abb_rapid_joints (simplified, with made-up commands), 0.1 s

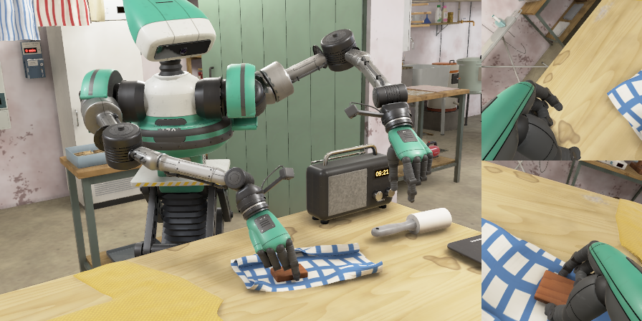R joints 78 -23 -93 46 -130 47 -109, 493 323 897, -9 32 -94, 95 31 1, 28, tips 15 15 124, 15 71 125, 6 45 63, -10 43 56, -22 41 51. L joints 35 120 -48 104 107 -36 10, 397 571 1037, -1 0 -100, -97 -25 1, 39, tips 15 -10 125, 15 -84 125, 6 -43 74, -10 -40 66, -21 -39 60. Torso joints 285. Camera 1465 299 1396, -96 -7 -25, -7 100 -4
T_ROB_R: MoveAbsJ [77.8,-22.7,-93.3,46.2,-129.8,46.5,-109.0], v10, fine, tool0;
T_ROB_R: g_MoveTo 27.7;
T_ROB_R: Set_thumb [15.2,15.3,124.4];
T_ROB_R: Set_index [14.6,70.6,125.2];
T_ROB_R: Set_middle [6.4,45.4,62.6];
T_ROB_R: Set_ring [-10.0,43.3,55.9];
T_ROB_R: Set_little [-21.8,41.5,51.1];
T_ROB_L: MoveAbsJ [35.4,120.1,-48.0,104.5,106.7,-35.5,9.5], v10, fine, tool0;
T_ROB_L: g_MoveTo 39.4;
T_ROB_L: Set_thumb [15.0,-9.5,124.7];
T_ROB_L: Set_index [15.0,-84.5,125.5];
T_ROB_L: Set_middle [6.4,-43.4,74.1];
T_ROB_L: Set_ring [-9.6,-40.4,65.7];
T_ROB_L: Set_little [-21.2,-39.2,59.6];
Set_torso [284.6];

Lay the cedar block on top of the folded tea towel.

T_ROB_R: MoveAbsJ [77.8,-22.7,-93.3,46.1,-129.8,46.5,-108.9], v10, fine, tool0;
T_ROB_R: g_MoveTo 12.7;
T_ROB_R: Set_thumb [15.2,20.3,124.4];
T_ROB_R: Set_index [15.6,67.6,125.2];
T_ROB_R: Set_middle [6.4,44.4,65.6];
T_ROB_R: Set_ring [-10.0,41.3,57.9];
T_ROB_R: Set_little [-21.8,41.5,52.1];
T_ROB_L: g_MoveTo 39.3;
T_ROB_L: Set_thumb [15.0,-9.6,124.7];
T_ROB_L: Set_index [15.0,-84.7,125.3];
T_ROB_L: Set_middle [6.4,-43.5,73.9];
T_ROB_L: Set_ring [-9.6,-40.4,65.1];
T_ROB_L: Set_little [-21.1,-39.3,59.0];
